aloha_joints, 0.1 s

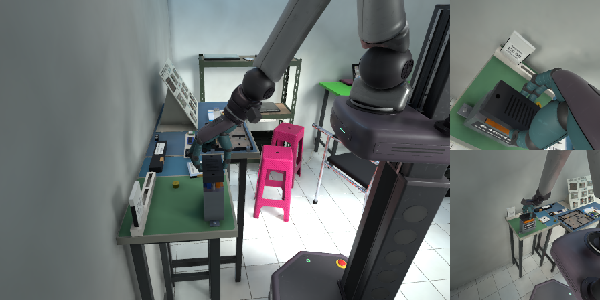R joints -41 37 -26 123 -27 -15 42, 485 143 141, 0 -1 -100, 98 20 0, 47, tips 15 15 124, 24 77 125, 6 77 125, -10 43 55, -22 42 51. Torso joints 784. Base. Camera 390 733 502, 9 -88 -47, -99 -11 1
[-0.724, 0.644, -0.455, 2.148, -0.463, -0.270, 0.725, 0.49, 0.015, 0.015, 0.124, 0.024, 0.077, 0.125, 0.006, 0.077, 0.125, -0.010, 0.043, 0.055, -0.022, 0.042, 0.051, 0.784, 0.000, 0.000, 0.000]

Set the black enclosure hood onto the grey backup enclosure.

[-0.743, 0.672, -0.472, 2.144, -0.448, -0.284, 0.713, 0.34, 0.016, 0.037, 0.120, 0.023, 0.065, 0.123, 0.006, 0.065, 0.122, -0.010, 0.043, 0.055, -0.021, 0.041, 0.051, 0.784, 0.000, 0.000, 0.000]
